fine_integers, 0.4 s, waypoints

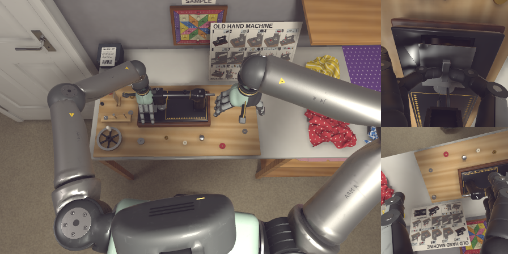R 469 -126 427, 0 0 -100, 0 100 0, 126, tips 0 -75 145, 23 74 147, 0 74 147, -23 74 147. L 601 253 85, -2 -3 -100, 99 11 -2, 7, tips 0 15 129, 23 -89 140, 0 -10 131, -23 -90 139. Base. Camera 112 -13 1199, 34 5 -94, 12 -99 -1
46917,-12560,42697,-9,-31396,23,12610,0,-7533,14508,2303,7366,14673,0,7366,14673,-2303,7366,14673,60085,25304,8536,20923,23339,-494,744,0,1486,12889,2303,-8946,13974,0,-1028,13082,-2303,-9040,13907,0,0,0

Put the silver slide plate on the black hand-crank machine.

46915,-12557,42700,-9,-31400,34,12610,0,-7528,14510,2303,7361,14675,0,7361,14675,-2303,7361,14675,60007,26051,7973,20770,23503,-216,0,0,1091,12683,2303,-9123,13891,0,-348,12714,-2303,-9036,13948,0,8,-1
